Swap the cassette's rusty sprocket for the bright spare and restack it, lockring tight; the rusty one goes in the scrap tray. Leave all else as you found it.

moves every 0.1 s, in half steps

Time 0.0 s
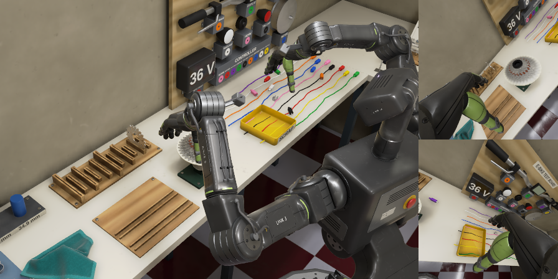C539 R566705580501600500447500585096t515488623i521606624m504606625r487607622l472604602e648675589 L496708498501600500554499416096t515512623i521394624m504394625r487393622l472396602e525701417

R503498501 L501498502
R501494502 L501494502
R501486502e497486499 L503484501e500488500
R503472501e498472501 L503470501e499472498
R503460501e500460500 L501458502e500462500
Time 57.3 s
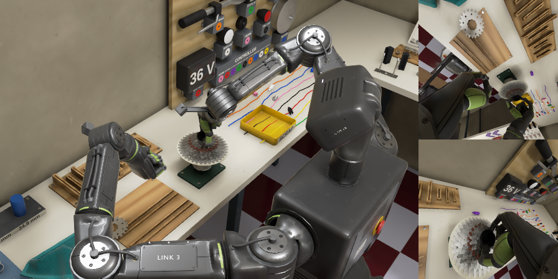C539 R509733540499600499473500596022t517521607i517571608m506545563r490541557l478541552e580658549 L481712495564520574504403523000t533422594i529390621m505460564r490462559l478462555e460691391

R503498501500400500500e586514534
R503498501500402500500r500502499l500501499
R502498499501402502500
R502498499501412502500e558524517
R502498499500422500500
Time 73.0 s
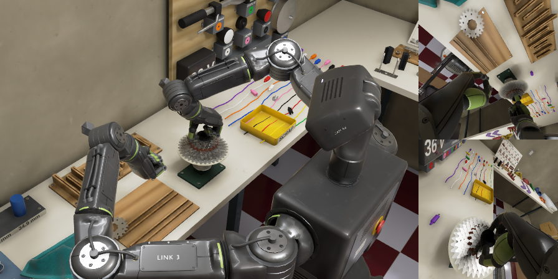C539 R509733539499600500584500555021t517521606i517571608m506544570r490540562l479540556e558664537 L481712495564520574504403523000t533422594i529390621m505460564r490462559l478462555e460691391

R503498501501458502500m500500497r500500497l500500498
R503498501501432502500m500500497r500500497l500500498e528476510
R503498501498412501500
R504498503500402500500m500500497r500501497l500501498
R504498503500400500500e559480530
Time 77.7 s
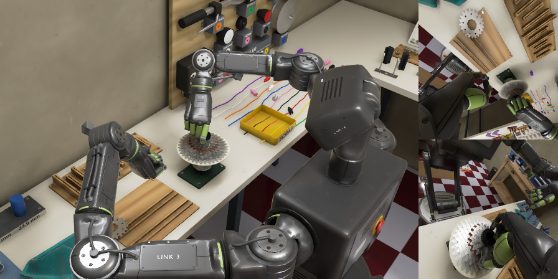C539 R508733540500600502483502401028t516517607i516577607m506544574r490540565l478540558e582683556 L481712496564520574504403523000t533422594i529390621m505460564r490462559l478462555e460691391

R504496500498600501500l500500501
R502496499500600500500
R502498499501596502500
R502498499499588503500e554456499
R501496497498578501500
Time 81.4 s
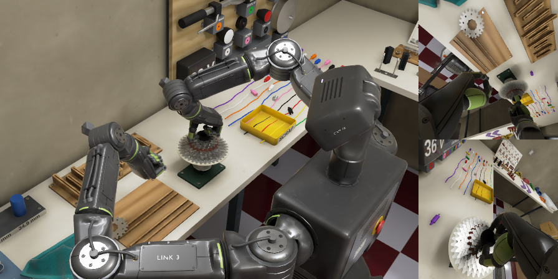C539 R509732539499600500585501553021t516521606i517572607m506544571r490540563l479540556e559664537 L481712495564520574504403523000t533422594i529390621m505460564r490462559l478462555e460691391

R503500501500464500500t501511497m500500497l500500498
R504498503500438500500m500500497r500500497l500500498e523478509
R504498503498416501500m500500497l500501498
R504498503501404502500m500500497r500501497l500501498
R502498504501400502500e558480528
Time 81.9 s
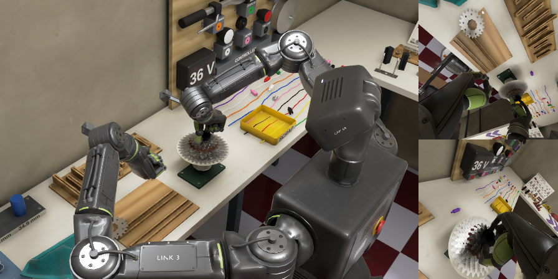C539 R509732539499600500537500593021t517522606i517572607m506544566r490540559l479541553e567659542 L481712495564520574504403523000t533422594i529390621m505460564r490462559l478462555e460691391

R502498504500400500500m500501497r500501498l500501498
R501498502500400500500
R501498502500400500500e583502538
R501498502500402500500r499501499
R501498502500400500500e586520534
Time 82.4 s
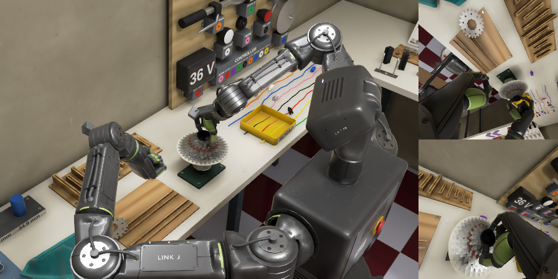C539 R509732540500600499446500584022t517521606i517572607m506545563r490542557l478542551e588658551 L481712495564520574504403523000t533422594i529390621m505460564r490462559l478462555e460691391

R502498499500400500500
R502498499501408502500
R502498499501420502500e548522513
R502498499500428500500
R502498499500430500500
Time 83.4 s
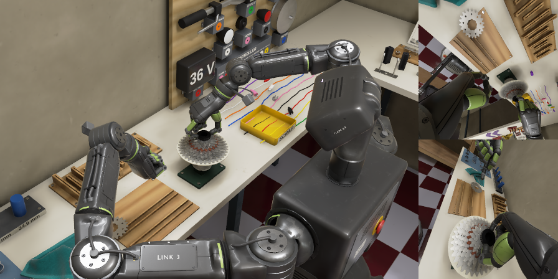C539 R508732540500600501412500453021t518522606i517572608m506545563r490542556l478542551e603675560 L481712495564520574504403523000t533422594i529390621m505460564r490462559l478462555e460691391

R502498499499412498500
R502498499499402498500e423528491
R502498499499398498500
R504498498499398498500
R504498498499398498500e400508464
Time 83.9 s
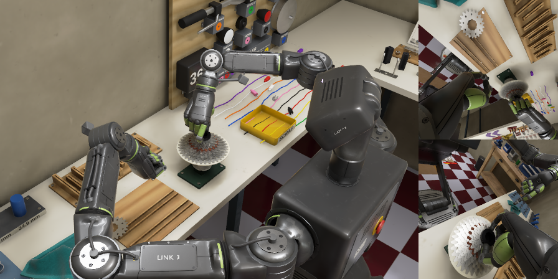C539 R508732540499600501481501402021t518523606i517573608m506545563r490542556l478542551e583683557 L481712495564520574504403523000t533422594i529390621m505460564r490462559l478462555e460691391

R504498498499398498500
R504498498501398497500
R504498500501412497500e425500456
R504498500499450498500
hold
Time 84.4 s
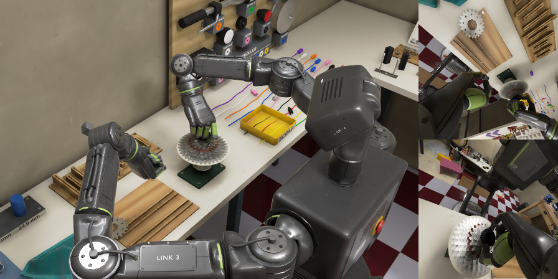C539 R508732539499600501555501416021t517523606i517573608m506545563r490542556l478542551e564683547 L481712495564520574504403523000t533422594i529390621m505460564r490462559l478462555e460691391

hold
R505498502501500497500
Rt499506498i501491497
Rt500501500i500498500
Rt500498500i500501500
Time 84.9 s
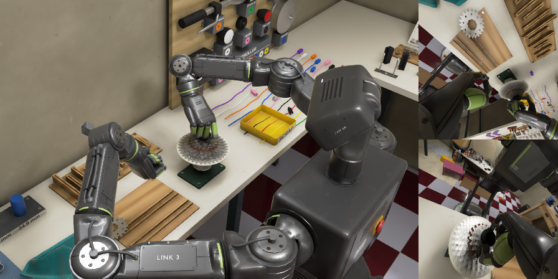C539 R508732539499600501557501418021t517523606i517573608m506545563r490542556l478542551e564683547 L481712495564520574504403523000t533422594i529390621m505460564r490462559l478462555e460691391

Rt499496500i500504500
hold
Rt500497500i500502500
Rm500499503r500499502l500499501
Rm500499507r501497503l500499504
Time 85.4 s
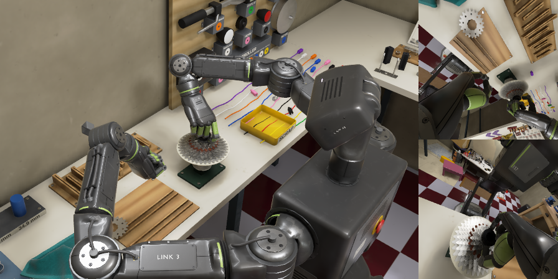C539 R508732540500600501557501418028t516518606i516577608m506545563r490542557l478541551e564683547 L481712495564520574504403523000t533422594i529390621m505460564r490462559l478462555e460691391

R503498496500506500500t500499500m500498507r500499506l500499503
R502498499500528500500m500500506r500500504l501499505
R503498501500552500500m500500505r500500503l500500503
R503498501500578500500r500500502l500500503e558496533
R503498501500596500500r500500502
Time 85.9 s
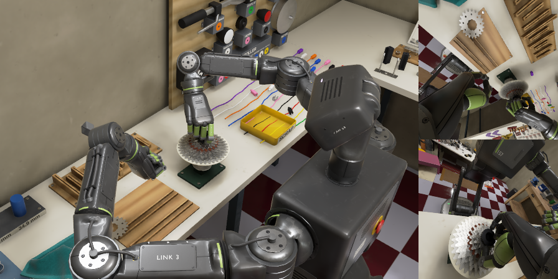C539 R508732539500600501523501403028t516517606i516577608m506543573r490540563l478540557e571683552 L481712495564520574504403523000t533422594i529390621m505460564r490462559l478462555e460691391

R505496502498602501500r500500502
R504496500499602503500r500500502l501500501e599490534
R503496501501602502500r500500502
R502496499500602500500l501499501
R502498499499600503500e572472508
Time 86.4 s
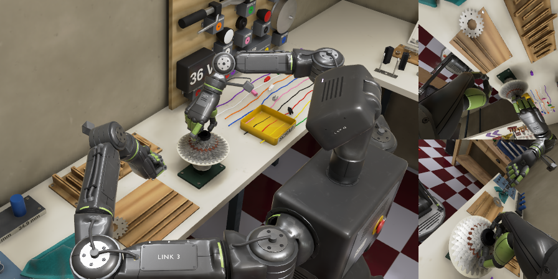C539 R508732540501600501441501419028t516517606i516577608m506543574r490540566l479540559e596680560 L481712495564520574504403523000t533422594i529390621m505460564r490462559l478462555e460691391

R502498499499594503500e557448497
R504496498498582501500
R503496496498572501500
R501498497500566500500
R501498497500566500500e494466489
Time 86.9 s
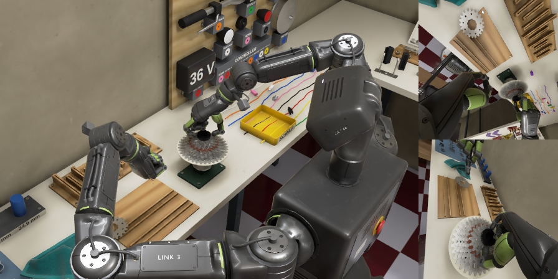C539 R509732540500600500401500485028t516517606i516577608m506543574r490540566l479539559e605667558 L481712495564520574504403523000t533422594i529390621m505460564r490462559l478462555e460691391

R502498499500568500500e490494498
R502498499500568500500
R502498499500576500500
R502496499500588500500
R501496497501596502500
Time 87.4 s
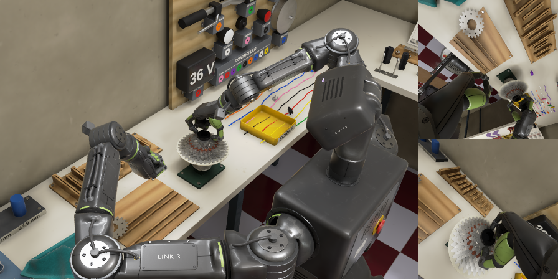C539 R509733540501600499413501550028t516517606i516577608m506543574r490540566l479539559e598663556 L481712496564521574504403524000t533422594i529390621m505460564r490462559l478462555e460691391

R501498497500600500500e413478471
R501500497500604500500
R502500499500604500500e407490461
R504500498499604498500
R504498498499602498500
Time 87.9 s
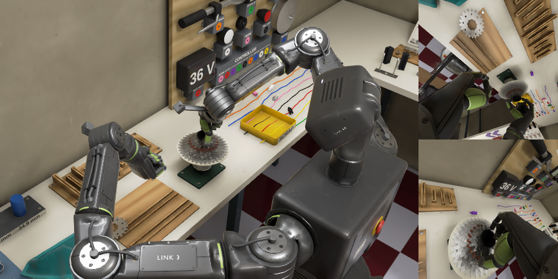C539 R509732540499600500500500600028t516517606i516577608m506543574r490540566l479539559e575660547 L481712495564520574504403523000t533422594i529390621m505460564r490462559l478462555e460691391

R503498496499576498500e444508471
R503500496499534498500
R504498498500508500500
hold
R503498501i500499500
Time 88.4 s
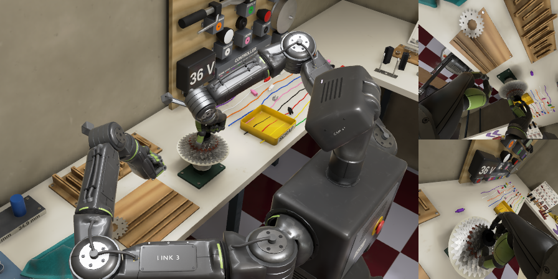C539 R509732539499600500534500594028t516517606i516577608m506543574r490540566l479539559e568661543 L481712495564520574504403523000t533422594i529390621m505460564r490462559l478462555e460691391

Rt500505500i500495500
hold
Ri501495500
Rt500498500i501495500
Rt500500499i500497499
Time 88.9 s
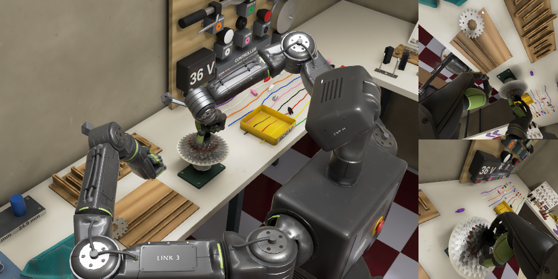C539 R509732539499600500534500594023t516520607i517572608m506543574r490540566l479539559e568661543 L481712495564520574504403523000t533422594i529390621m505460564r490462559l478462555e460691391

Rt501506498i501494497m500500498r500500497l500500498
Rt501511498i501491496m500500497
Rt501510498m500500497r500500497l501500497
R502498499500486500500t501512497i502489496m500500497r500500497
R503498501500462500500m500500497r500500497l501501498
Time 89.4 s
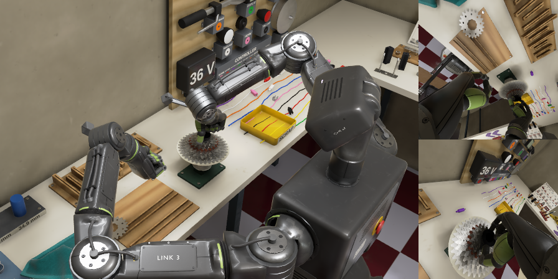C539 R509732539499600500530500595021t517521606i517571608m506543570r490540562l479539556e568661544 L481712495564520574504403523000t533422594i529390621m505460564r490462559l478462555e460691391

R503498501500434500500i502488496m500500497r500500497l500500498
R501498502500410500500m500500497r500500497l500500498e567492533
R501498502501396502500
R503498501501392502500m500500497r500501498l500501498e596510540
R503498501500394500500
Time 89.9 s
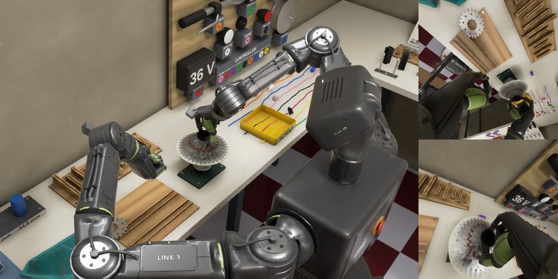C539 R509732540499600500459500591021t517521607i517571608m506543566r490540559l479540554e587661552 L481712495564520574504403523000t533422594i529390621m505460564r490462559l478462555e460691391

R501498502500394500500e587524529
R502498499500402500500m500501498r500501499l500501499e570514517
R502498499501416502500
R502498499500426500500
R502498499500430500500r499501499l500501499
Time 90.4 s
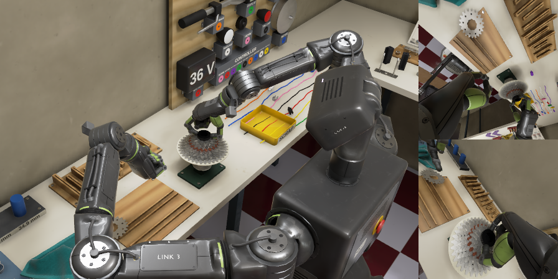C539 R509732540500600500402500518021t517522607i517571608m506544563r490541557l478541552e604666557 L481712495564520574504403524000t533422594i529390621m505460564r490462559l478462555e460691391

R500498500500430500500
R500498500500432500500e500554513
R502496499499442503500m500501500r500502499e496564513
R503496501498468501500
R503492501500490500500e495518503
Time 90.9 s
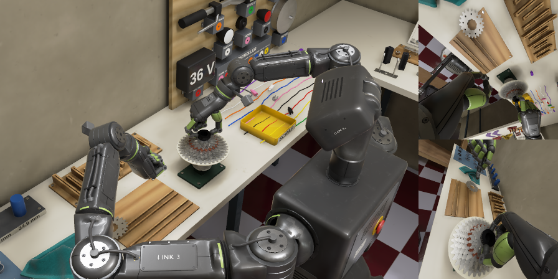C539 R508732540500600499406500466022t517522607i517571608m506545563r490543556l478542551e605677560 L481712496564520574504403524000t533422594i529390621m505460564r490462559l478462555e460691391

R502490499
R502488499
R502482499
R502482499
hold
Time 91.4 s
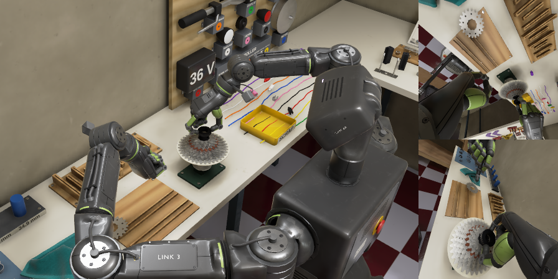C539 R509729540500600500406500466022t517522607i517571608m506545563r490543556l478542551e605678560 L481712495564520574504403523000t533422594i529390621m505460564r490462559l478462555e460691391

hold
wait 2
R501498497
R500498496
hold
hold
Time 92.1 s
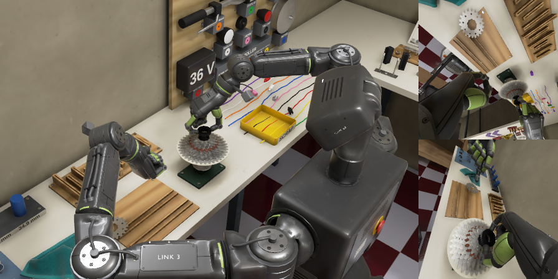C539 R508729540500600500406500466022t517522607i517571608m506545563r490543556l478542551e605677560 L481712495564520574504403524000t533422594i529390621m505460564r490462559l478462555e460691391

hold
R509486509502502499500
R521476523502506499500
R540480547500512500500
R559492566500518500500
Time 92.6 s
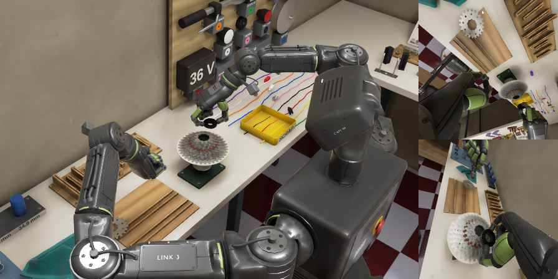C539 R514725547500600500404500472022t517522607i517571608m506545563r490543556l478542551e610677560 L481712495564520574504403523000t533422594i529390621m505460564r490462559l478462555e460691391

R568500577500520500500e568508496
R568506577500520500500
R562526571500522500500
R553550563500520500500
R536574542500516500500
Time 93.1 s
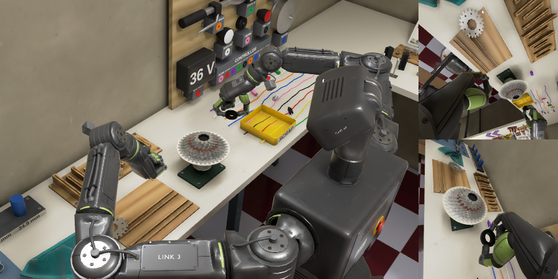C539 R531734567500600499400500491022t517522607i517571608m506545563r490543556l478542551e628682559 L481712496564521574504403524000t533422594i529390621m505460564r490462559l478462555e460691391

R520590521502512499500
R508598507502510499500e496520502
R502600499500508500500
R500592496500506500500
R500578496500504500500
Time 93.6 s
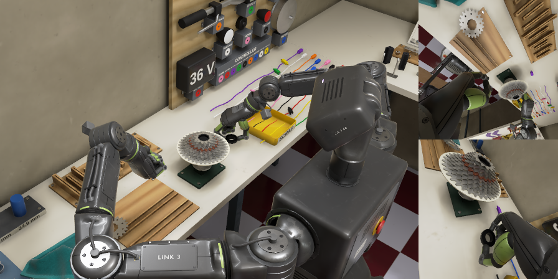C539 R532758569501600499400501498022t517522607i517571608m506545563r490543556l478542551e628689559 L481712496564521574504403524000t533422594i529390621m505460564r490462559l478462555e460691391

R501554497
R502532499501502502500
R501518497
R501510497
hold
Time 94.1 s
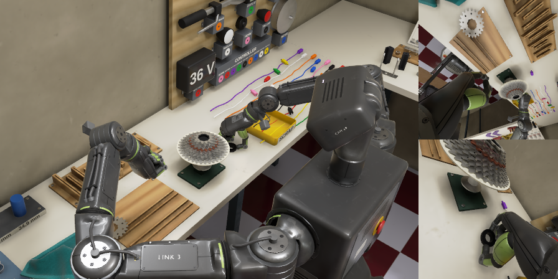C539 R533768569500600500400500500022t517522606i517571608m506545563r490543556l478542551e626692560 L481712496564521574504403523000t533422594i529390621m505460564r490462559l478462555e460691391

R501504497
hold
Rt499511497
Rt500508498i502490497
Rt500503499i501497499
Rt500499500i500501500
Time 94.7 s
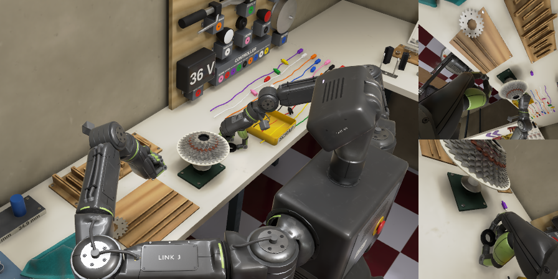C539 R532768569500600500400500500022t516521606i517572608m506545563r490543556l478542551e626692560 L481712496564520574504403524000t533422594i529390621m505460564r490462559l478462555e460691392

Rt499496500i499503500
Rt499495501i499505500
Rt499493502i499507500m500499505r500498504l501498503
Rt500497501i499505500m500498507r500499503l500499503
Rm500498507r500498506l500498505
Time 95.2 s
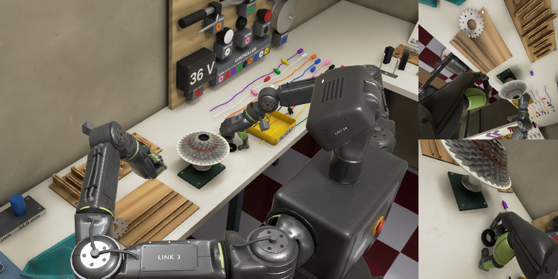C539 R533769569500600500400500500032t515515608i516579608m506544569r490542559l478541554e626693560 L481712496564521574504403524000t533422594i529390621m505460564r490462559l478462555e460691391

Rm500500506r500499504l500499503
R500486500i500499500m500500504r500500504
R500470500m500500503r500500502l501500502
R501444497500502500500r500500502e510478497 Le499500503
R503422496500504500500r500500502l500500502e512472496
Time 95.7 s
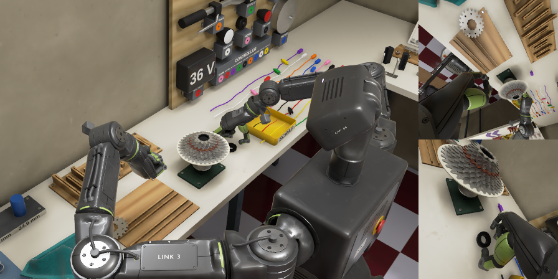C539 R533760569500600500400500501031t516515607i516578608m506543574r490541564l479540558e627690559 L481712496564521574504403524000t533422594i529390621m505460564r490462559l478462555e460691391

R502404499502506499500r500500502e518474495
R501396497502506499500r500499501l500500501e513476495
R499392498499506498500r500499501e507470496 L502498499
R499392498496508497500e503466496
R497396495491516496500l501499501 L505498504
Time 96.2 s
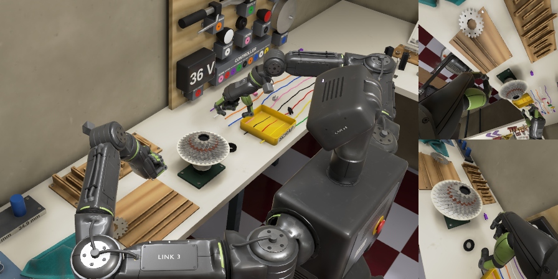C539 R532735569501600499400501507031t516515607i516578608m506543574r490540566l478540559e631682558 L481712496564521574504403524000t533422594i529390621m505460564r490462559l478462555e460691392

R495410494487522493500 L509496509
R492438493484526490500 L511496512
R491468491480526488500 L512496514
R490484489477528487500 L513498516
R492490489478528489500 L513498516
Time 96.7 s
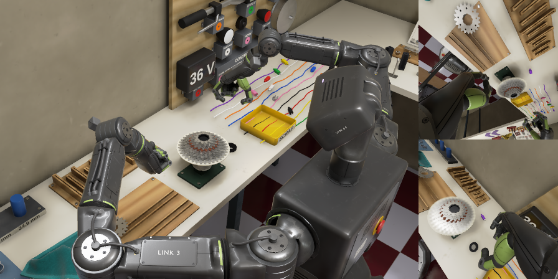C539 R530720566508597479406515531031t516515607i516578608m506543574r490540566l479539560e625676559 L484712500564521574504403524000t533422594i529390621m505460564r490462559l478462555e459691395

R492492489478528489500 L512496514
R493492490478528489500 L512496514
R493492490478528489500 L512496514
R493492490478528489500 L512496514
R492492489478526489500 L512498514
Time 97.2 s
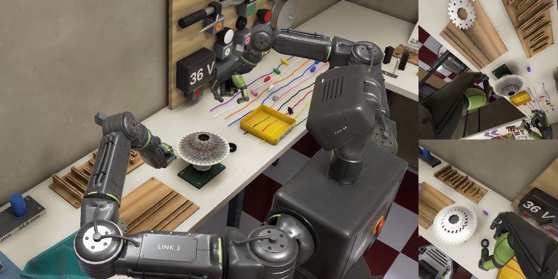C539 R528718563509589456420533550031t516515607i516578608m506543574r490540566l479539560e619674559 L487711505564521574504403524000t533422594i529390621m505460564r490462559l478462555e459691400

R492494489478526489500e479486499 L513498516
R493494490478528489500 L513496516
R493492490478528489500 L512496514
R494494488478528489500 L512498514
R494492488478528489500 L512496514
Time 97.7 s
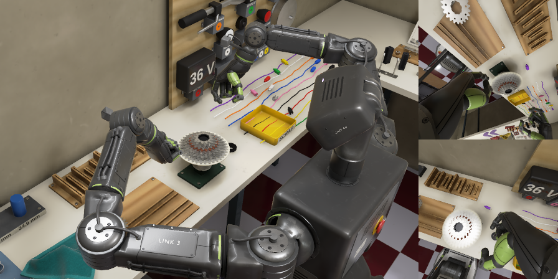C539 R525716560504577437439552560031t516515607i516578608m506543574r490540566l479539560e614672559 L490711510564521574504403524000t533422594i529390621m505460564r490462559l478462555e460690405

R494492488478528489500 L512496514
R494494489478528489500 L512496514
R496494488478526489500 L513496516
R494494488478526489500 L513496516
R494492488478528489500 L512498514
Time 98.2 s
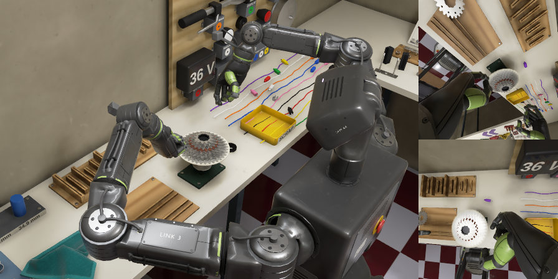C539 R523714556493562422462570560031t516515607i516578608m506543574r490540566l479539560e611672559 L494711515564521574504403524000t533422594i529390621m505460564r490462559l478462555e460690410

R494492488478528489500 L512498514
R495494487478528489500 L512496514
R495494487478528489500e495494498 L512496514
R495492487478528489500 L514496513e504492516
R495492487478528489500 L514496513e504492516
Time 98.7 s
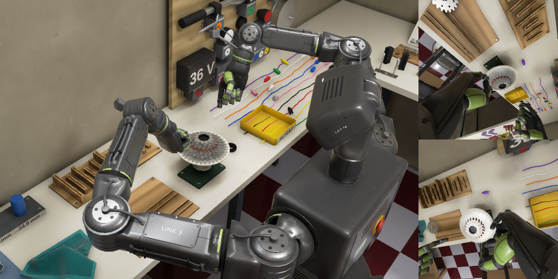C539 R521712553476547415485585551031t516515607i516578608m506543574r490540566l479539560e610671559 L497710519564521574504403524000t533422594i529390621m505460564r490462559l478462555e461689415

R497494486478526489500 L512496514e505494518
R497494486478526489500 L512498514
R494492485478528489500 L512496514
R494492485478528489500 L512496514
R496494484477528487500 L512498514
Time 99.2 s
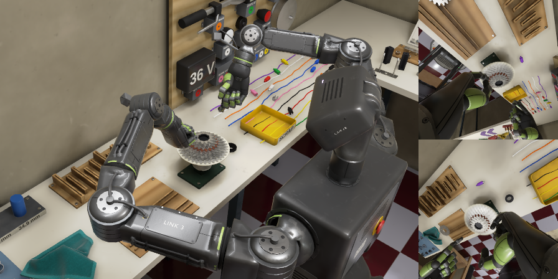C539 R519711550458532415507594532031t516515607i516578608m506543574r490540566l479539560e611672559 L500710524564521574504403524000t533422594i529390621m505460564r490462559l478462555e463688419

R496494484478528489500 L512498514
R494492485478526489500 L512496514
R494492485478526489500 L511496512
R496492484482522491500 L510496511
R498494488487518493500 L506498508
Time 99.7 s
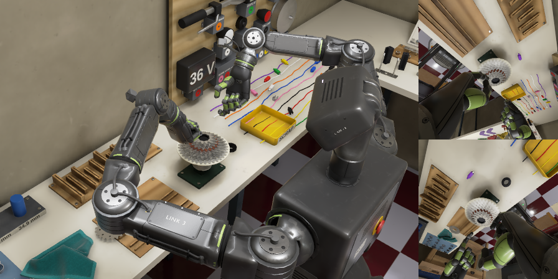C539 R517709547442522421520597512031t516515607i516578608m506543574r490540566l479539560e613673559 L503710528564521574504403524000t533422594i529390621m505460564r490462559l478462555e464687424

R498496492494510497500 L505498504
Re496494500 L502498499
R501498497500500500500
hold
R501498497
hold
R500496496 L500498496
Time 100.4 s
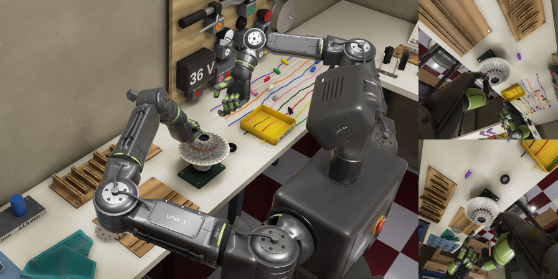C539 R516709547439520424522597508031t516515607i516578608m506543574r490540566l479539560e614672559 L503710529564521574504403524000t533422594i529390621m505460564r490462559l478462555e464687425

L499498494
hold
hold
hold
hold
Rt515508503i500507502m500500506r500500501
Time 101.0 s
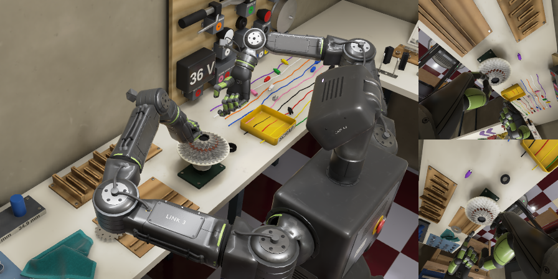C539 R516709547439520423522597508031t516515608i516579608m506543574r490540566l479539560e614672559 L503710529564521574504403524000t533422594i529390621m505460564r490462559l478462555e464687425

Rt539526501i501530507m498511531r500498514l500499504
Rt550546490i504547501m497553550r496524546l496508529
Rt537560474i509548489m498597527r493575547l488542544
Rt506561467i508532484m500594492r493603510l478576523
Rt491543473i507515489m502554476l485572494
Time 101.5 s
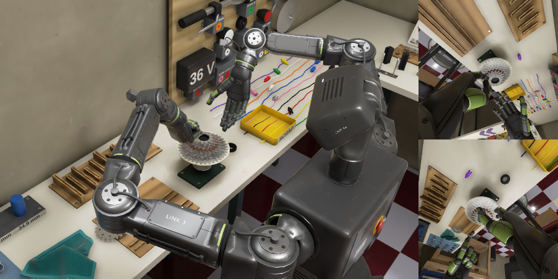C539 R516709547439520423522597508039t574582586i523637603m503635617r483612619l464581606e614672559 L503710529564521574504403524000t533422594i529390621m505460564r490462559l478462555e464687425

Rt489520485i503504496m501511492r500524488l495535486
Rt491504500i502496503m500492507r500501499l500511491
Rt492494511i502490509m500448521r502471516l501495504
Rt487486518i502479517m501405497r505422508l507457514
Rt479481516i502475517m501410454r507405467l516424493
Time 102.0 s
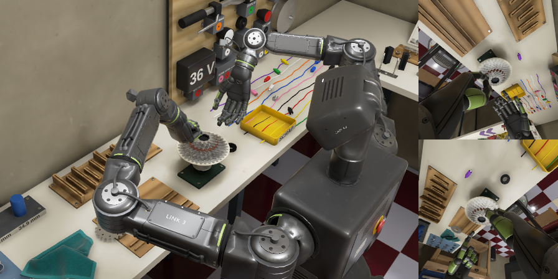C539 R516709547439520423522597508000t552591589i528625613m506567618r487578619l462587604e614672559 L503710529564521574504403524000t533422594i529390621m505460564r490462559l478462555e464687425

Rt478485510i501482511m500450443r505436443l516433460
Rt485494502i500490505r502481451l517470454
Rt494497501i500496502m500499489l505495475
Rt499497501m500500493l499500491
R500498496m500501495r500500498l499501497 L501498497
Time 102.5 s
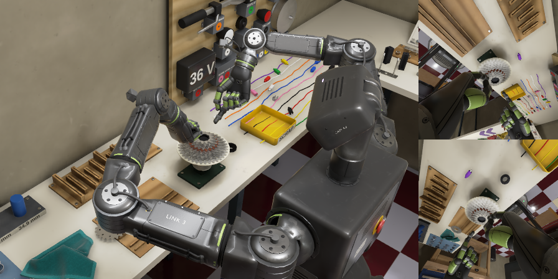C539 R516709547439520423522597508000t533580594i529610621m505540567r490537560l478537557e614672559 L503710529564521574504403524000t533422594i529390621m505460564r490462559l478462555e464687425

R494506492500496500500t500498500l500501497 L508504503500496500500
R489514488500490500500t500499500 L514514509500492500500
R489522488500490500500 L514522509500490500500
R493524490500494500500 L510524506500492500500
R496516493500496500500 L505516502
